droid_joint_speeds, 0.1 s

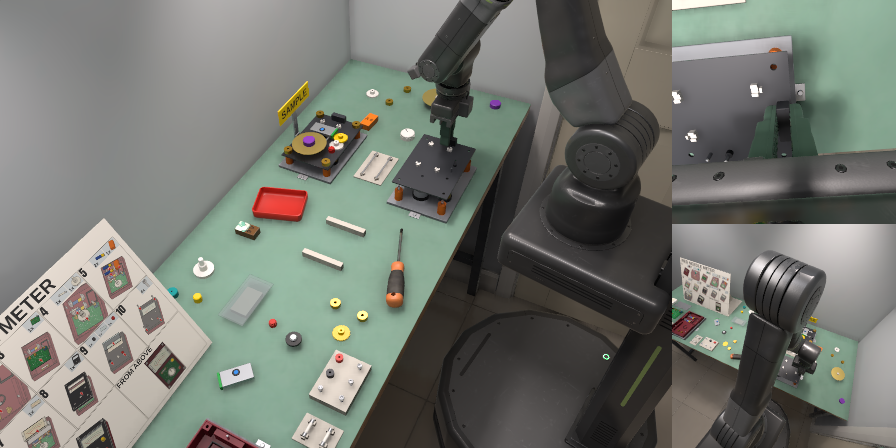R joints 1 37 115 0 28 -10, 405 -72 78, 0 0 -100, 16 -99 0, 11. Torso joints 492. Base. Camera -84 888 947, 45 -51 -73, -79 -61 -5

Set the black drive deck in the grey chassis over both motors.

[0.01, 0.11, 0.01, 0.00, -0.12, -0.01, 1.00, 0.000, 0.000, 0.000, 0.00]
